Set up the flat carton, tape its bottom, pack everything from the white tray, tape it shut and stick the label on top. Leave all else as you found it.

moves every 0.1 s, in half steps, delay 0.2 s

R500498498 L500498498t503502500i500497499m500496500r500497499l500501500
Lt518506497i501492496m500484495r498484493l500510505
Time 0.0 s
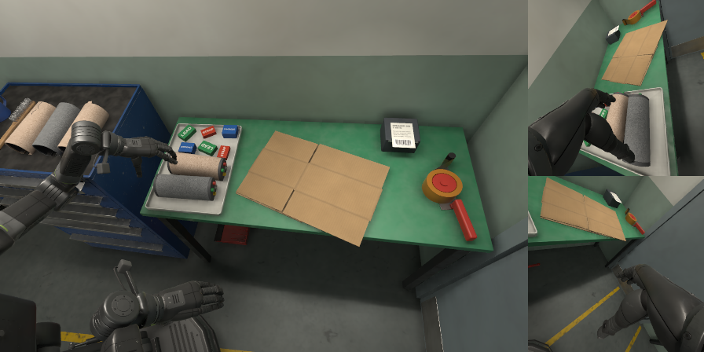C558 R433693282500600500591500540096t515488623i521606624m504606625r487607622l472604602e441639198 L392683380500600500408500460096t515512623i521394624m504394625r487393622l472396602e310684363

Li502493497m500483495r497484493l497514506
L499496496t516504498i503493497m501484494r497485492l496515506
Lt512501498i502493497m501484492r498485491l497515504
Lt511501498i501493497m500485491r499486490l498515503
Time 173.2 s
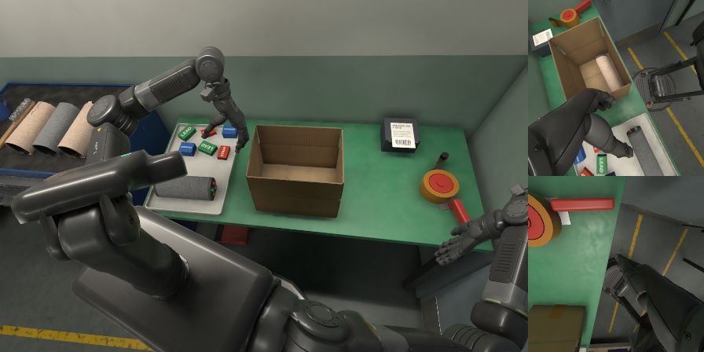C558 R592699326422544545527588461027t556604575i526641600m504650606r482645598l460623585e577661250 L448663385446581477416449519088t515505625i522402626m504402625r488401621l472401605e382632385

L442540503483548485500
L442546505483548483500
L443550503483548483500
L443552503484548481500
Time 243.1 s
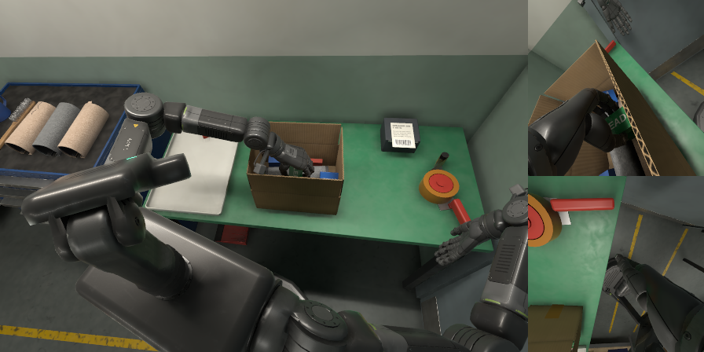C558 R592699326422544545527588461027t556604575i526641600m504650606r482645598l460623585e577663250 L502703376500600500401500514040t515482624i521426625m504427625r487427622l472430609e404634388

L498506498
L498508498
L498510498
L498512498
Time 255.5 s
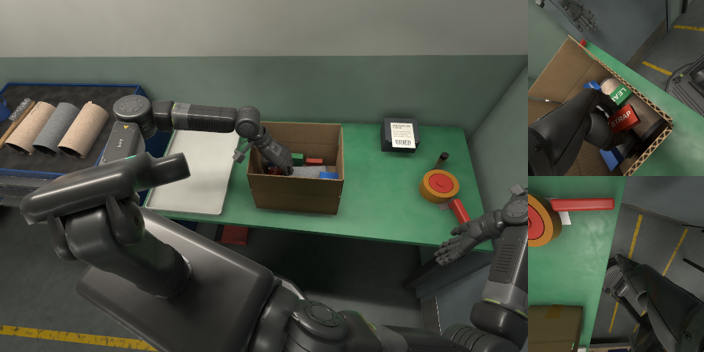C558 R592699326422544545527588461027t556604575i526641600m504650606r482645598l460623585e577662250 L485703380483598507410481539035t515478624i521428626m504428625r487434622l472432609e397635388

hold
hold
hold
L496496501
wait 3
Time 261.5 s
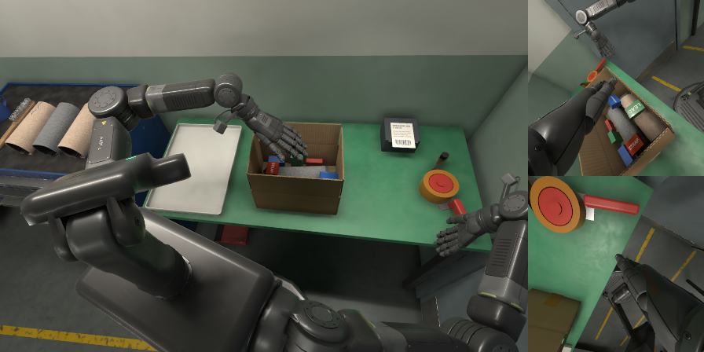C558 R590697330415542533538591483027t556604575i526641600m504650606r482645598l461623585e577663253 L483673380498600497407499536030t557397574i527357597m504347602r482355597l460378586e387626387

R487490527530454488500 L485506507482488469500
R489488527530456486500 L485506507482488469500
R487490527528456487500 L483504507482486471500
R487488527528456487500 L483504507484486470500t501500500
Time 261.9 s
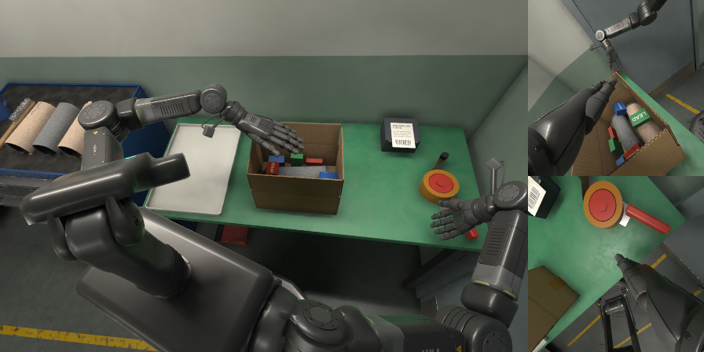C558 R588696335411544514546588515027t556604575i526641600m504650606r482645598l461623585e576664258 L482675381520597485407523527030t556396574i527357597m504347602r482355597l460378586e376633384

R485488527528454488500 L483502507484484470500
R487488527530456488500 L481502508484482470500
R485488527530456488500 L481502506485482472500t499500500
R485488527530456486500 L479502506485480472500
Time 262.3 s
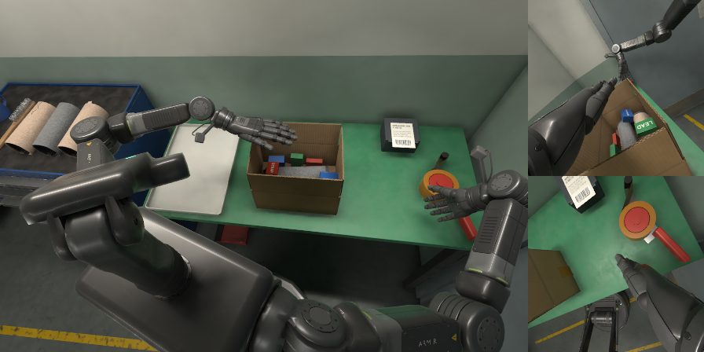C558 R586695340414551496544578545027t556604575i526641600m504650606r482645598l461623585e576664264 L480676383541589478411544514030t557397574i527357597m504347602r482355597l460378586e366642379

R485488527528454487500 L478504504485480472500
R485488527528456487500 L476506504485478474500
R483488528530456486500 L472508501487476476500t499499500
R484488525530456486500 L467508500485474476500e457544447
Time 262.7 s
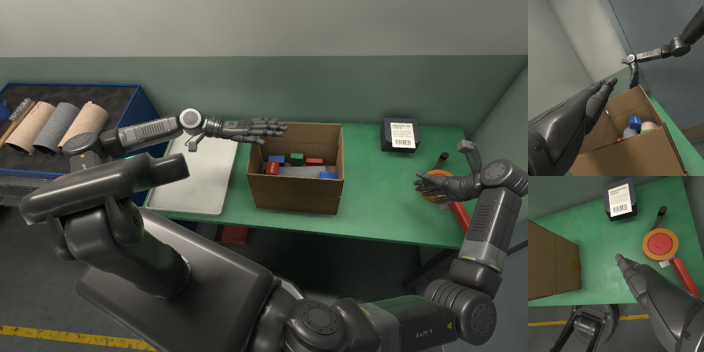C558 R584693345422560481531563571027t556604575i526641600m504650606r482645598l461623585e575664270 L477676384560576476421561497030t556397574i527357597m504347602r482355597l460378586e358649372

R484486525528456488500 L457512498486474480500t501500500e454544438
R484486525528456488500 L444516496487472484500t500500501e448534429
R484488525528456487500 L431516493488476492500t501500500e443512427
R484488523528456487500 L419514491490484502500e440486432
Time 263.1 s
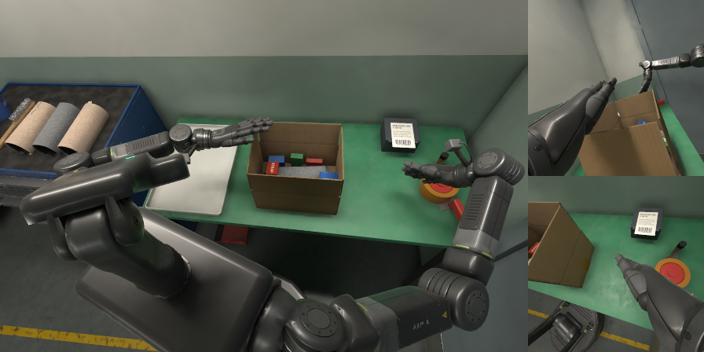C558 R581691350435571472511545589027t556604575i526641600m504650606r482645598l461623585e574663275 L470678385574564481433571477030t556396574i527357597m504347602r482355597l460378586e349657362

R484488523528456487500 L411508494496496513500t499500500e446456449
R486488523528454487500 L416506500501506524500e456428474
R486490523528454487500 L425504502504512532500t496499500e468414490
R486490525528454487500 L438504506507514535500t495498500e480414502
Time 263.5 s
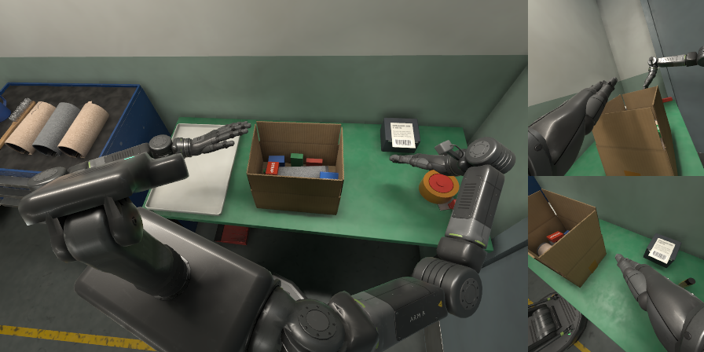C558 R579690355452582470486527595027t556604575i526641600m504650606r482645598l461623585e573662281 L454680384574566486434568468030t557397574i527357597m504347602r482355597l460378586e338655349

R486492523528456487500 L450506505509514535500t497499500
R486490523528454487500 L458506506511512535500t498499500
R488490521528454487500 L465508507513512534500t502501500
R488490521528454487500 L471508506515510534500t503501500
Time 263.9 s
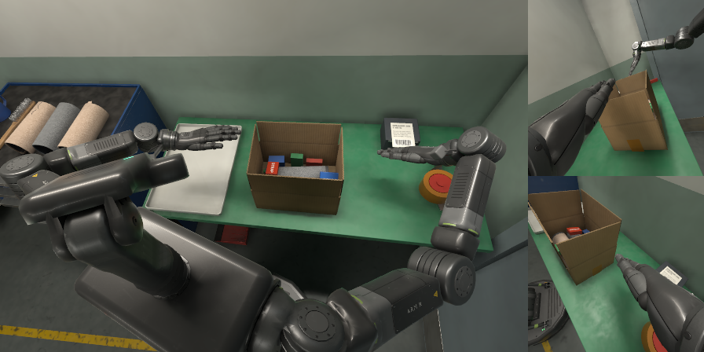C558 R577689360469591474458512590027t556604575i526641600m504650606r482645598l461623585e571661286 L442682385555582483417551478028t552395574i527357597m504347602r482355597l460378586e333639348

R488490521528456487500 L477510506515508534500
R488488523528456487500 L480510504515506534500
R488490521528456487500 L485512505516506532500
R488490521528456487500 L487510505518506531500
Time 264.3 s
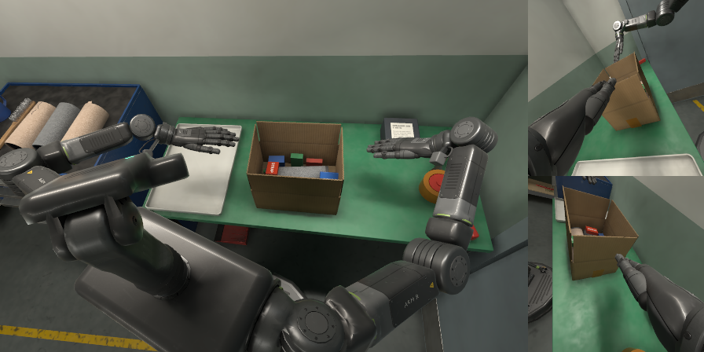C558 R575687365485598484432501574027t556604575i526641600m504650606r482645598l461623585e570660290 L435685387534593489406532487029t555396574i527357597m504347602r482355597l460378586e333634349

R489492518524462489500 L491508504515504526500
R492494514517472493500 L494504501512502520500
R497496507509484494500 L496502501507502513500
hold
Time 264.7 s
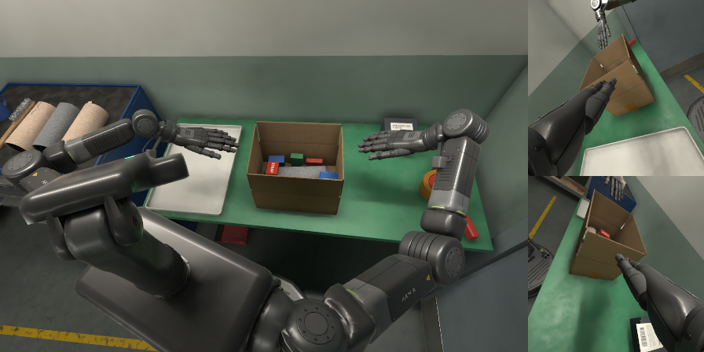C558 R573686370495600499415496552027t556604575i526641600m504650606r482645598l461623585e568658294 L432687388515599498401515493029t555396574i527357597m504347602r482355597l460378586e335639351

R500498498502498500500
hold
hold
hold
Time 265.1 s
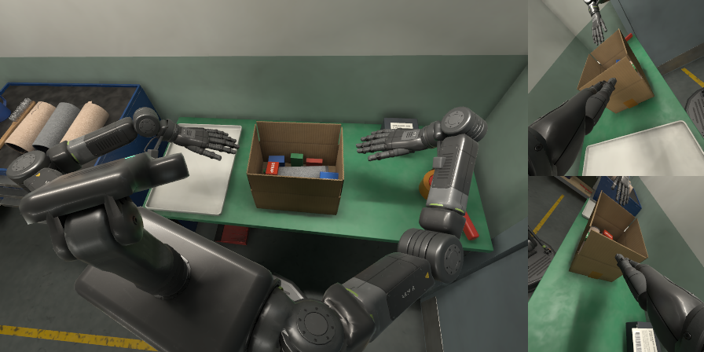C558 R573686371497600502412497547027t556604575i526641600m504650606r482645598l461623585e568658295 L432688389511599500401511494029t555396574i527357597m504347602r482355597l460378586e336641351

hold
R502498498 L502498498
R503500495 L503500495
hold
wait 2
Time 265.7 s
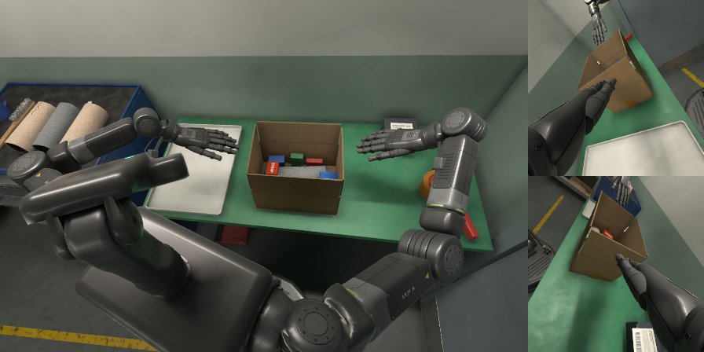C558 R573686371497600502412496547027t556604575i526641600m504650606r482645598l461623585e568658295 L432688389511599500401511494029t555396574i527357597m504347602r482355597l460378586e336641351

R487502498 L514502497
R471506499 L529506494
R451514501500502500500 L551512492
R438516504 L567516489502502500500
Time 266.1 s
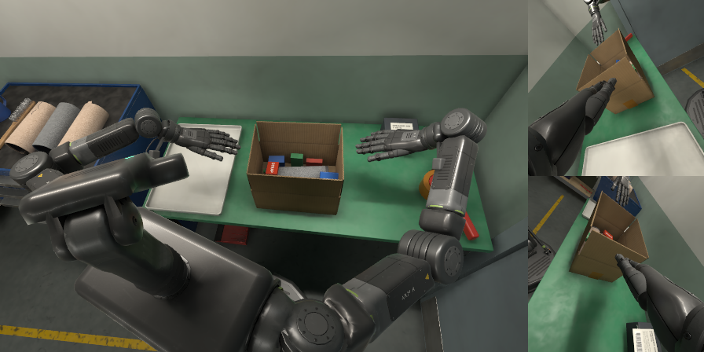C558 R571686371497600502412496547027t556604575i526641600m504650606r482645598l461623585e568658295 L433688388511599500401511494029t555396574i527357597m504347602r482355597l460378586e336642352

R430518505e492528489 L575516488
R430518507 L573518486
R436526506m501504495 L567526487
R438538508m501504494 L563538488
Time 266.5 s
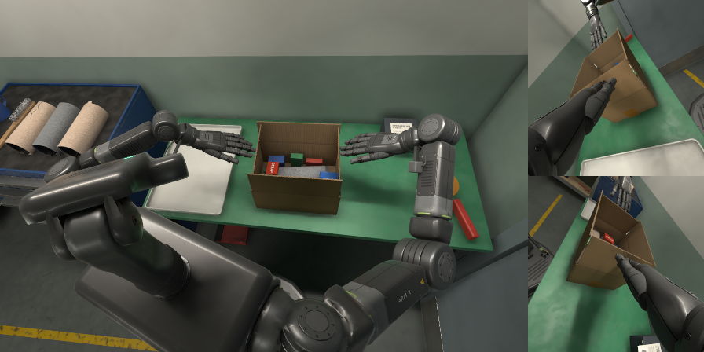C558 R559690372497600502413497548027t556604575i526641600m504650606r482645598l461623585e566664293 L446692387511599501401511495029t555396574i527357597m504347602r482355597l460378586e345657357

R451550507m501504494 L553550490
R462560505m501504493 L545558489m502499498
R484564501m500504494 L531562492
R502564498m500503495 L521564494m503499499
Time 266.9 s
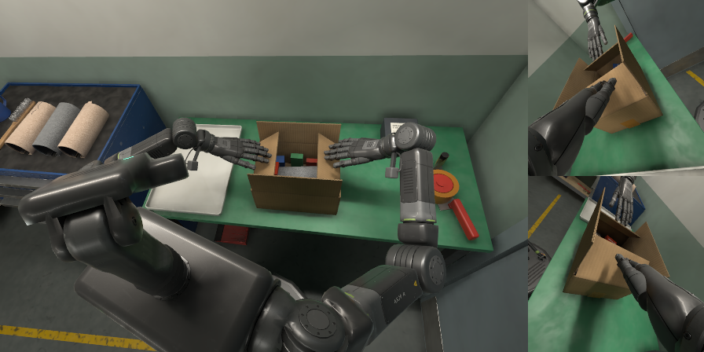C558 R549697374496600502413496548028t556604575i526641600m505652605r482645598l461623585e563670292 L458700385512599501401512494029t555396574i527357597m503347602r482355597l460378586e355667361

R513552495m499501496 L511552496m503500501
R516538497i500502497m499497501 L506538497m503500501
Rm498498500 L506520499500504498500i500499499m502502503
R507512497i500501498m499496502 L511510502499508492500m502502503
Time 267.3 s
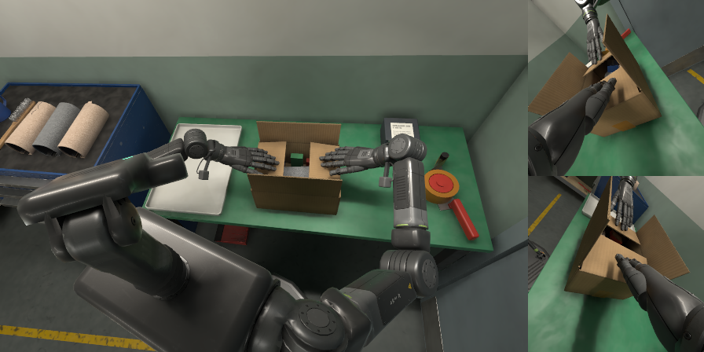C558 R548707374495600503412495548032t556604575i527643598m505657597r482645598l461623585e561674291 L462710384512599501401512494031t555396574i527356597m504344599r482355597l460378586e359674360

Rm499498502r500499501 L518502507498514480500i500499498
Ri500501498m499498503 L529498511500518469500i500500499m501502502
Ri500500499m499498504r500499500 L551500513500518465500i500501500m500502502
Ri500501498 L574504512500518465500i500501501m500502502
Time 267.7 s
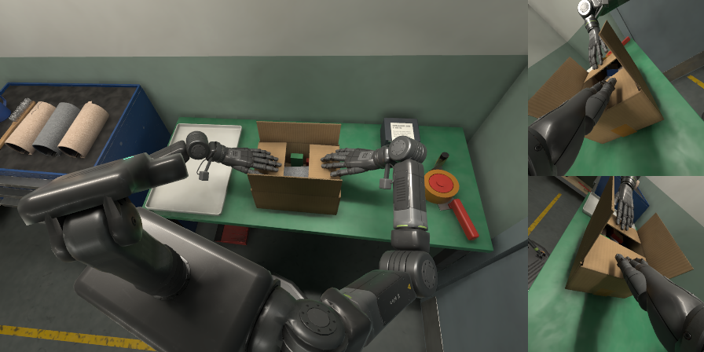C558 R548709374495600503412495548031t556604575i527644597m504656597r482645597l461623585e561675290 L465712385522597499403522501031t555396574i527355596m506345600r482355597l460378586e360676359

Ri500500498m499497505 L596506510498516470500m499501500
Ri500501497 L603508509498512478500m499500499
Ri500501497m500496505 L603514507500506488500
Ri501502495m500495506 L591518509501504494500m499497496
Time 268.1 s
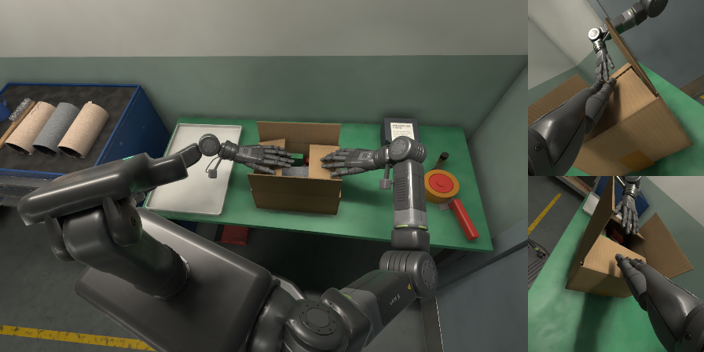C558 R548709374496600503412495548031t556604575i527644597m504656598r482645597l461623585e561675290 L481712387543590494411544511028t555396574i527356596m506350606r482355597l460378585e369683358

Ri501502495 L563528508
Ri501503494m499494507 L532534506500500502500
Ri501504493m499493508 L509530502
R506500497i500503496 L500522502
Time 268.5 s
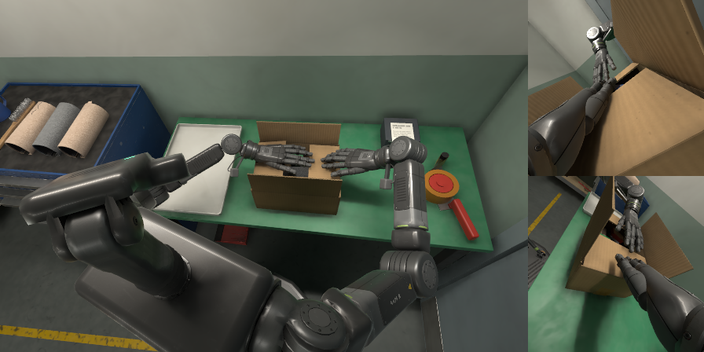C558 R549709374495600503412495548032t556604575i527644596m505656598r482645597l461623585e561675290 L497717389547588492413547514028t556396574i527356596m505350606r482355597l460378585e387689360

R512488498i500501499m499493508 Lm499499498
R517468495m500495506 L500512500m499499498
R516436489500506502500m500495506 Lt500500501
R506408478506512509500m500502499 Lm499500499
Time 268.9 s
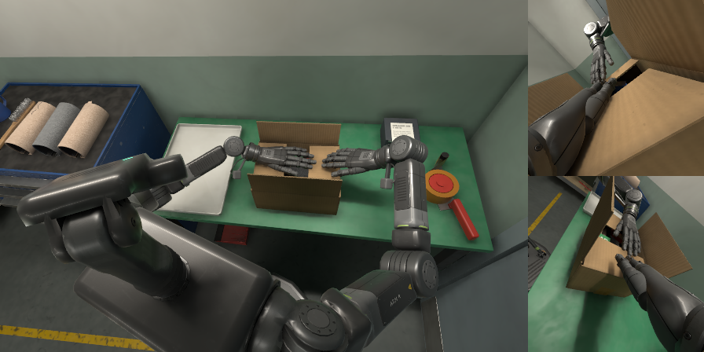C558 R550707373496600502412496548030t556604575i527646594m504651604r482644597l461623585e561674290 L497719389547588493413548514030t556396574i527356596m505347603r482355597l460378585e389690359

R481404463514522518500m501503497 Lm498499498
R451414448519530527500m501504495 Lt501500500m498499497
R430436442524534530500 Lt500500499m498500498
R420452444530536529500 Lt500500499m498499496
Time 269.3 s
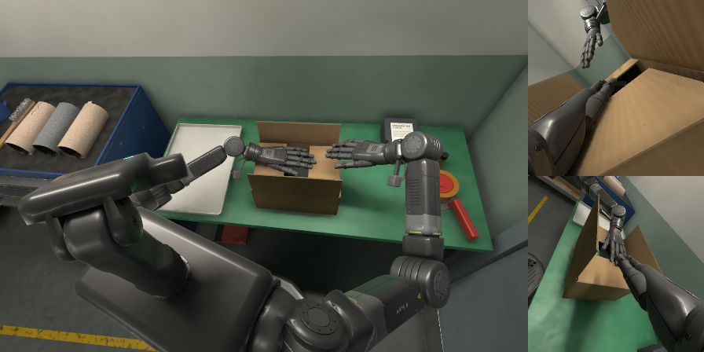C558 R548691369489599509419486556030t556604575i527646594m504652604r482644597l461623585e565673285 L497719390547588493413547514030t555396575i527356596m505347602r482355597l460378585e389690359

R413480449535534524500 Lt499500500i500501501m498498496
R408500454538534519500 Lt498499501m499498495
R405514461539532515500 Lm500500499
R406520465543530512500 Lt498499500i499501502m501502503r500501501
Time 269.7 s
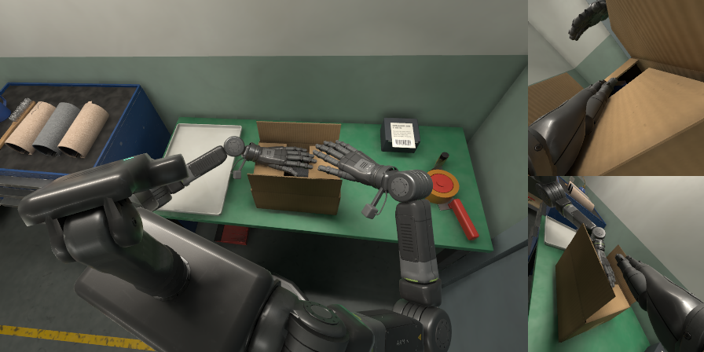C558 R532683359478591534438460567031t556604575i527646594m505653602r482644597l461623585e563684264 L497719390546588493413547514031t557397574i527356596m503345599r482354597l460378585e389690360

R414526474545524510500 Lt500500499
R428530483545520504500 Lm501502504
R450526493536512499500 Lt501501500i500501501m501499500
R469520498524508499500 Lt500501500i500502502m501501502r500501502
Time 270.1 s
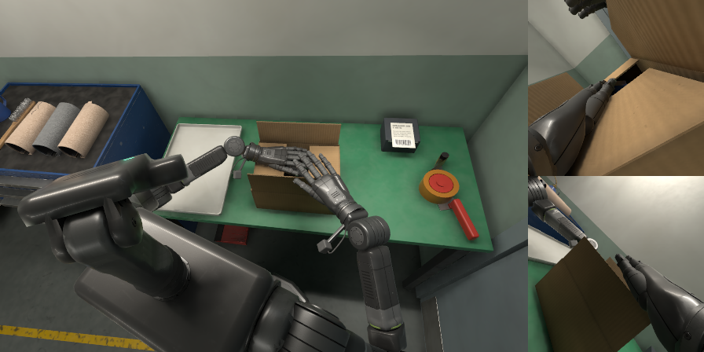C558 R514687354480575563455436562031t556604575i527646594m505653602r482644597l461623585e546698243 L497719389546588493413547514030t554396574i527356596m504346600r482355597l460378585e389690360

R488510502512504500500 Lt502501500
Lt503501500m500501501r500502502
Lt505501500r500504503
Lt504501500
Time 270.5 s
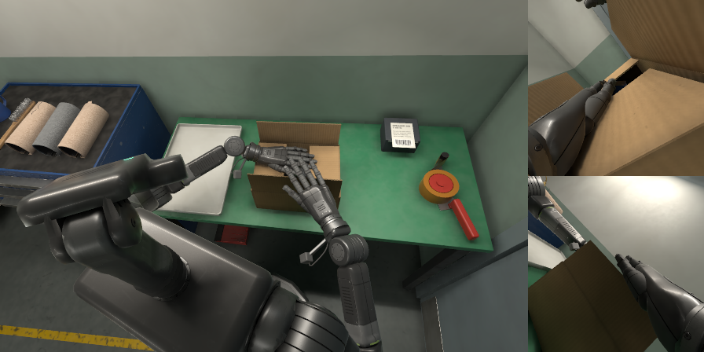C558 R508690354485565575457428554031t556604575i527646594m505653602r482644597l461623585e534702234 L497719389546588493413547514030t554396574i527356596m505346601r482354597l460378585e389690360

Lt501500500m500501501r500501501
Lt496499500r500502502
hold
R501500504 Lt496499500m500501501r500501502
Lt497499500r500502503
Lr500501502
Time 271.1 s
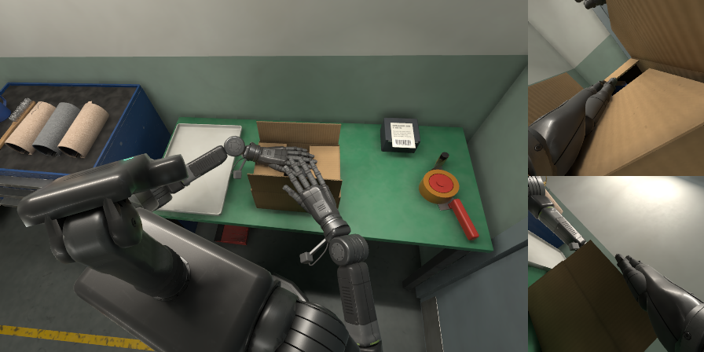C558 R509690354484565574457428554031t556604575i527646594m505653602r482644597l461623585e534702234 L498719389546588493413547514030t555396574i527356597m504346601r482356597l460378585e389690360

Lm500501502r500501501
hold
Lt499499500m500502502
R500504502 Lm500504503
